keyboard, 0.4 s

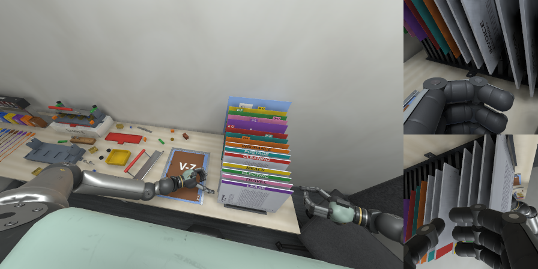R 434 620 165, -74 45 50, -57 -1 -82, 12, tips 0 -42 145, 23 -13 127, 0 -13 127, -23 -13 127. L 32 703 308, 86 33 40, 31 28 -91, 54, tips 0 94 133, 23 22 98, 0 22 98, -23 22 98. Base. Head 10 50. Camera 797, 0 77 64, 100 0 0

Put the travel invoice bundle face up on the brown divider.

R> a22 w3 L> d19 r3 s7 i2 q4 j1
